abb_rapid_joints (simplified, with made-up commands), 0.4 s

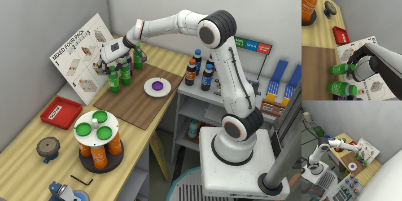R joints 44 25 97 42 39 -118, 613 -402 166, 13 -31 -94, 95 32 3, 21, tips 22 46 176, 34 87 178, 9 90 178, -14 57 90, -30 56 81. Torso joints 528. Camera 360 670 1125, 4 -67 -74, -100 -6 0
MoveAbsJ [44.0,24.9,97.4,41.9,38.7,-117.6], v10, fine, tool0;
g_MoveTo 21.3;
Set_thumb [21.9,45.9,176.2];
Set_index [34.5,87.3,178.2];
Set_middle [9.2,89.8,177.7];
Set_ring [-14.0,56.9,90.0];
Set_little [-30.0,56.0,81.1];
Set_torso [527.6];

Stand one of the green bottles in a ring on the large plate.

MoveAbsJ [44.0,23.0,96.1,37.7,41.0,-113.9], v80, fine, tool0;
g_MoveTo 6.6;
Set_thumb [23.1,63.1,170.8];
Set_index [32.3,78.5,175.4];
Set_middle [8.8,80.3,173.8];
Set_ring [-13.8,57.9,83.4];
Set_little [-29.8,57.8,75.6];
